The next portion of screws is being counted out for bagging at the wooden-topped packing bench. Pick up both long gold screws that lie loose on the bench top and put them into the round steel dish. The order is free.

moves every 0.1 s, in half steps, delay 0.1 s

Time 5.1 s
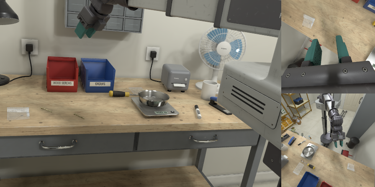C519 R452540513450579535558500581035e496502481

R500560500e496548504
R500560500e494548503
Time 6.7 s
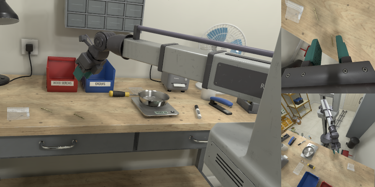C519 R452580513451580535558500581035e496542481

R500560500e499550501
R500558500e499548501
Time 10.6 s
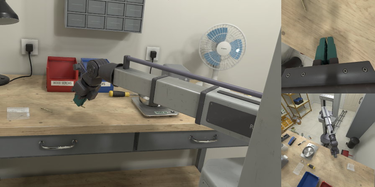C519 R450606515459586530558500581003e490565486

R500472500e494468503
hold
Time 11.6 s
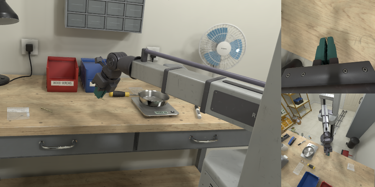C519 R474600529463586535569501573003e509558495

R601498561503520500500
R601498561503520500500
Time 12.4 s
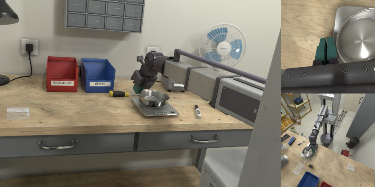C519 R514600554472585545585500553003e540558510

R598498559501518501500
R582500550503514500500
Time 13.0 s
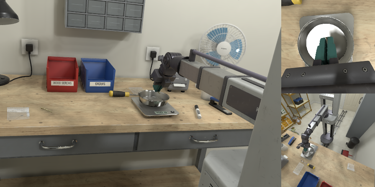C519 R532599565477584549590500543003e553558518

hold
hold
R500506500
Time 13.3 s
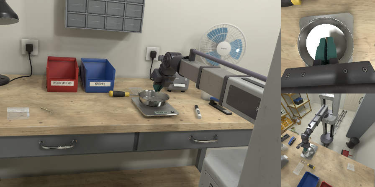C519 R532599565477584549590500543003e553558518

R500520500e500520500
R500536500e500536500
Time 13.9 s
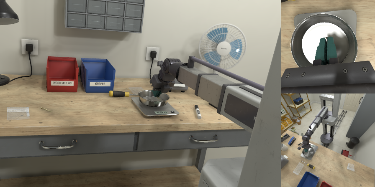C519 R532608565477584549590500543003e553567518

hold
hold
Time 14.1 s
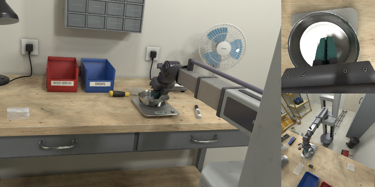C519 R532609565477584549590500543003e553567518

R500506497496500496500
R500510497491500495519
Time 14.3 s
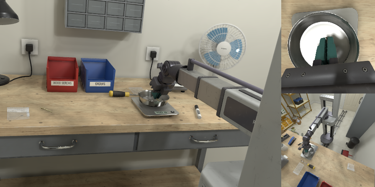C519 R532608565477584548590500543003e553567518

R501508499493500496500
hold
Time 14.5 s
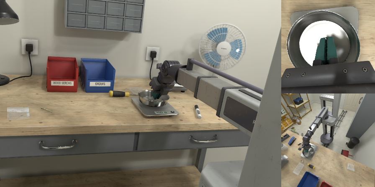C519 R532609564478586546590500543003e552567519

hold
hold
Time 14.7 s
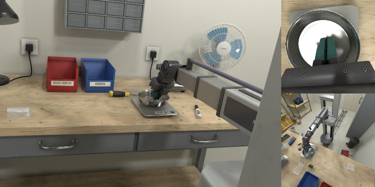C519 R532610564479587545590500543007e552567519

hold
hold
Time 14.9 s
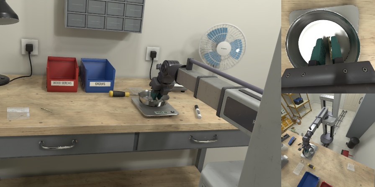C519 R532610564479587545590500543022e552567519

hold
hold
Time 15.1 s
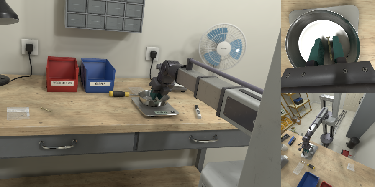C519 R532610564479587545590500543022e552567519

hold
R500496500
R500482500e499482501
R500466500e499466501
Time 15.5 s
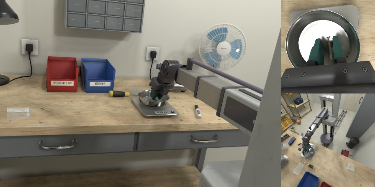C519 R532609564479587545590500543022e552567519

R500452500e500456500
R500452500e499452501
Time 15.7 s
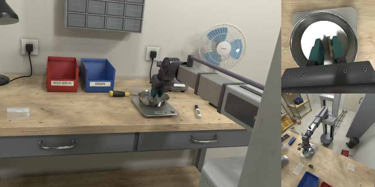C519 R532604564479587545590500543022e552562519

R500462500e499462501
R500480500e499480501
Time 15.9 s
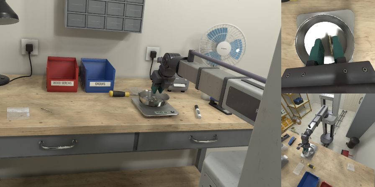C519 R532600564479587545590500543022e552558519

hold
hold
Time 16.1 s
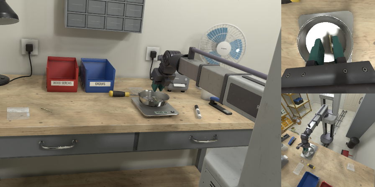C519 R532599564479587545590500543022e552557519

hold
hold
R471500490500494500512
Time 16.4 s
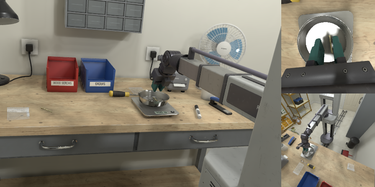C519 R532599564479587545590500543022e552557519

R439498478501490501500
R409498467501486501500
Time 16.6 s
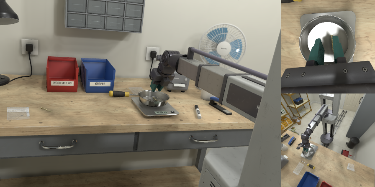C519 R527599562477587545589500546022e549557518

R394496459503482503500
R387496458503480503500
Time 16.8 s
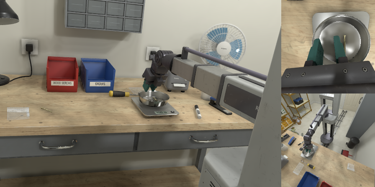C519 R519599560475586544587500549031e545557517

R386496456503480503500
R386496456503482503500
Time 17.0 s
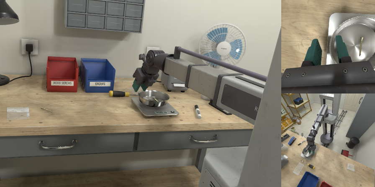C519 R505598554471585543583500556034e533557512

R386496456503482503500
R384496458503480503500
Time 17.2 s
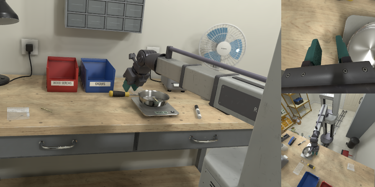C519 R497598551469585543580500560034e529557511

R384496458503480503500
R386496456502480504500
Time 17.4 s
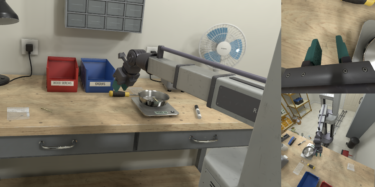C519 R486598547465584541576499565034e520557508

R387496455502482504500
R386496456502480504500
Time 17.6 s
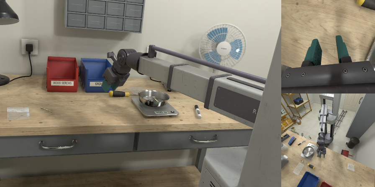C519 R471597541461583539571500571034e508557504

R386496456504480504500
R386494456504480504500
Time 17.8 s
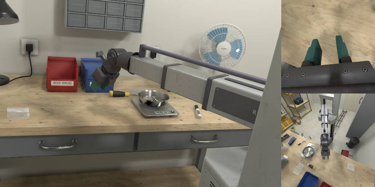C519 R460597537457582537566500575034e499557501

R386494456502482504500
R387496458502482504500
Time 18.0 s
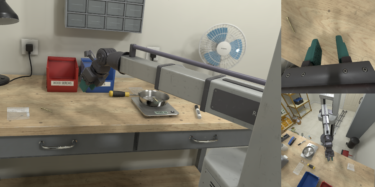C519 R449596533454581536561500579034e490557499

R387496458502480504500
R386496456502480504500
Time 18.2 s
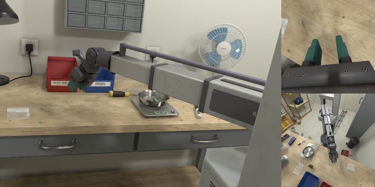C519 R438596528451581533556500583034e481557497

R390494458502482504500
R409496464502484504500
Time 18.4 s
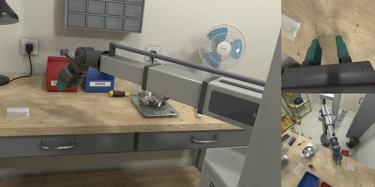C519 R426596524448580530550500587034e472557495

R433496472500488503500
R462498485
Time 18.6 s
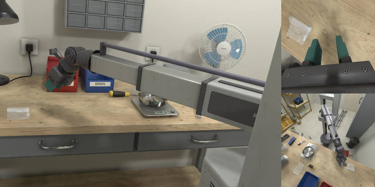C519 R421596522446579529547500588034e469557494

hold
hold
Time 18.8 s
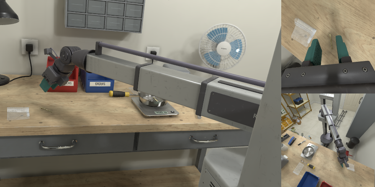C519 R417596520445579528546500589034e465557493

hold
hold
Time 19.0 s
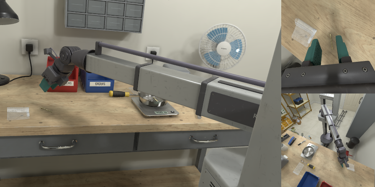C519 R417596520445579528546500589034e465557493

hold
R500508500e500508500
R500524500e500524500
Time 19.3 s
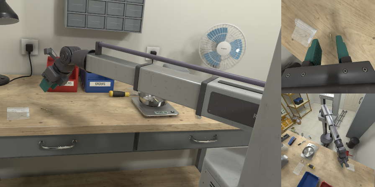C519 R417596520445579528546500589034e465557493

R500544500e499540501
R500556500e496548502
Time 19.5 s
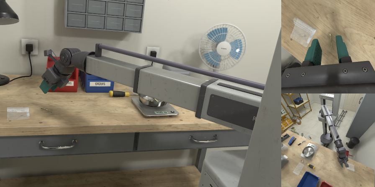C519 R417600520445579528546500589034e465561493

R500564500e494550503
R500562500e496550502
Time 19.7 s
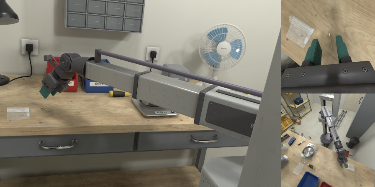C519 R417604520446580527546500589034e465564493

R500558500e497548500
R500552500e501548499
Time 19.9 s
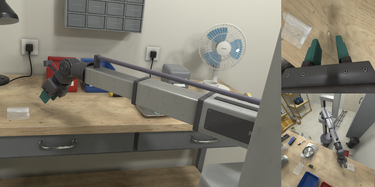C519 R417609520447580527546500589034e464569493

R500540500e506544497
hold
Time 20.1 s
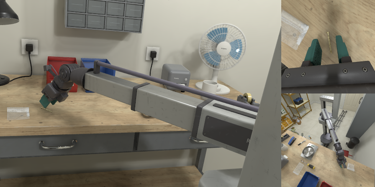C519 R417614520446580527546500589034e464574493

hold
hold
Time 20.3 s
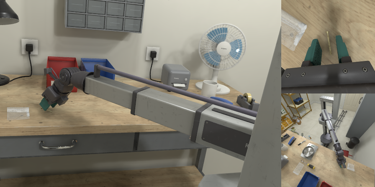C519 R417616520445579528546500589034e465577493

hold
hold
R494506503500500494500
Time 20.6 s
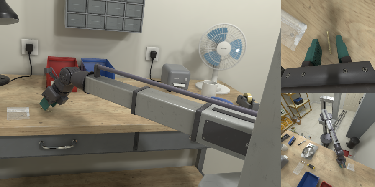C519 R417615520445579528546500589034e465577493

R489512506497500489500
R485516508494500486500
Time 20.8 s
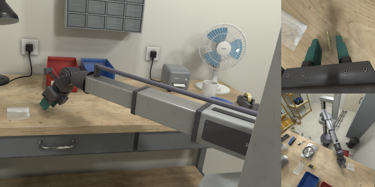C519 R417616521447580527546500589034e462577494

R486514509494500486466
R490512505494500489500
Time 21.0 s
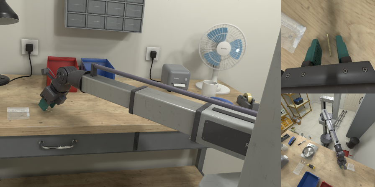C519 R416617521450583526546500589034e461577495

R494510503495500490500
hold
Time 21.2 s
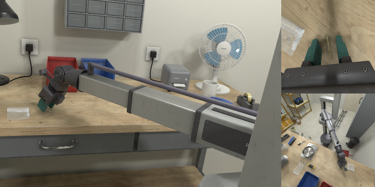C519 R414619522454586524546500589034e457577497

hold
hold
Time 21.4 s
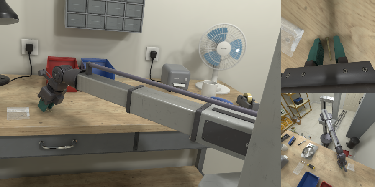C519 R414619522456587523545499589021e457577497

hold
hold
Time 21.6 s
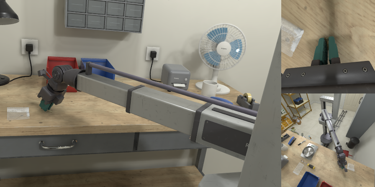C519 R414619522456587523545499589004e457577497

hold
R500498500
R500490500e500490500
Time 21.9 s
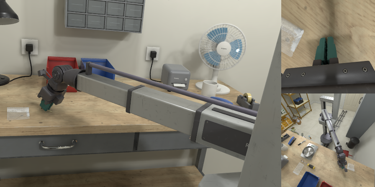C519 R414619522456587523546499589003e457577497

R500476500e500476500
R500458500e503462500
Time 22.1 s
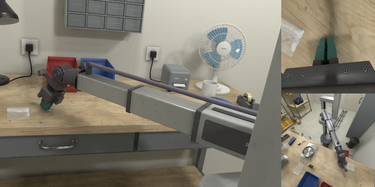C519 R414618522456586523546499589003e457576497

R500444500e504452498
R500436500e506450497
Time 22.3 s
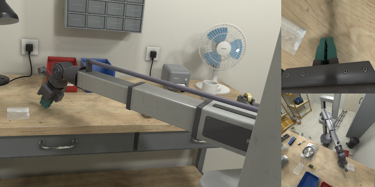C519 R414614522455586523545499589003e457570497

R500438500e504450498
R500440500e503452500
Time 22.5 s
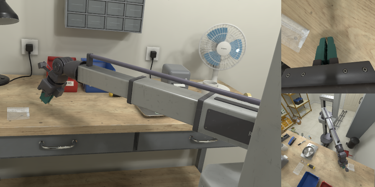C519 R414609522455586524546499589003e457568497

R500448500e497450503
R500464500e494460503
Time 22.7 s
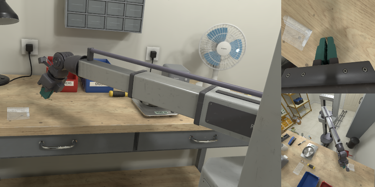C519 R414604522454586524546499589003e458562497

hold
hold
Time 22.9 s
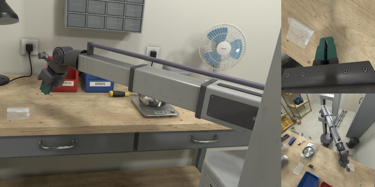C519 R414600522455586523545499589003e457558497

hold
R529500510499504501500
